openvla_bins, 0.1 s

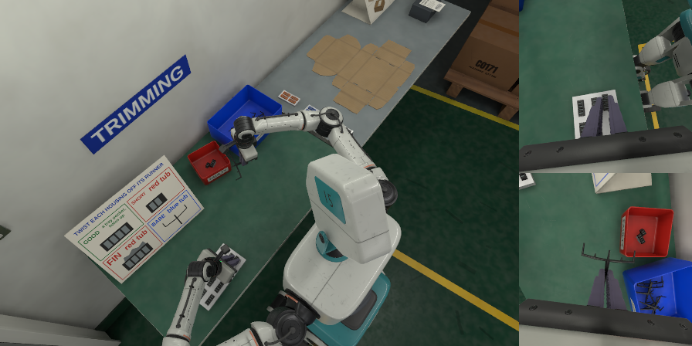R -62 -47 1380, -5 39 92, -45 -83 33, 6. L -96 325 1301, 33 10 94, 79 52 -33, 13. Base. Camera 2141, -4 -47 -88

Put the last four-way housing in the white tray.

128 111 135 130 126 130 1 129 129 128 128 127 127 0 128 128 128
